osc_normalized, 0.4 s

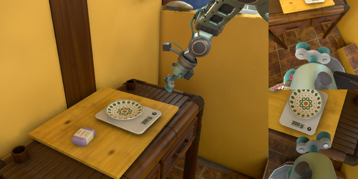R 445 -515 158, 46 -27 -84, -21 -96 19, 40. L 372 -39 230, 22 -70 -68, -96 -26 -3, 40. Camera 711 265 552, -16 -88 -45, -98 19 -2

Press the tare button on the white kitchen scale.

[0.111, -0.082, -0.285, 0.012, 0.049, -0.052, -1.00, 0.000, 0.000, 0.000, 0.000, 0.000, 0.000, -1.00]
